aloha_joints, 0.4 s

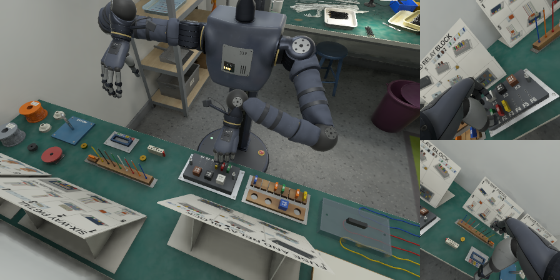R joints 112 72 -74 124 -93 93 -129, 439 -290 325, 0 0 -100, 100 0 0, 96, tips 15 -12 123, 21 106 124, 4 106 125, -13 107 122, -28 104 102. L joints 65 30 -69 125 38 -104 76, 472 66 110, 0 2 -100, -100 1 0, 21, tips 15 -22 124, 15 -72 125, 6 -43 74, -10 -40 66, -22 -39 59. Torso joints 631. Base. Camera 905 204 796, -57 -24 -79, -37 93 -2
[1.128, 0.526, -1.196, 2.179, 0.656, -1.818, 1.323, 0.22, 0.015, -0.022, 0.124, 0.015, -0.072, 0.125, 0.006, -0.043, 0.074, -0.010, -0.040, 0.066, -0.022, -0.039, 0.059, 1.950, 1.260, -1.296, 2.170, -1.628, 1.632, -2.243, 1.00, 0.015, -0.012, 0.123, 0.021, 0.106, 0.124, 0.004, 0.106, 0.125, -0.013, 0.107, 0.122, -0.028, 0.104, 0.102, 0.631, 0.000, 0.000, 0.000]

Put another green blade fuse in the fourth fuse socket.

[1.073, 0.835, -1.082, 2.282, 0.756, -1.670, 1.202, 0.26, 0.015, -0.019, 0.124, 0.015, -0.075, 0.125, 0.006, -0.044, 0.074, -0.010, -0.040, 0.066, -0.022, -0.039, 0.060, 1.949, 1.262, -1.297, 2.171, -1.628, 1.630, -2.245, 1.00, 0.015, -0.012, 0.123, 0.021, 0.106, 0.124, 0.004, 0.106, 0.125, -0.013, 0.107, 0.122, -0.028, 0.104, 0.102, 0.631, 0.000, 0.000, 0.000]
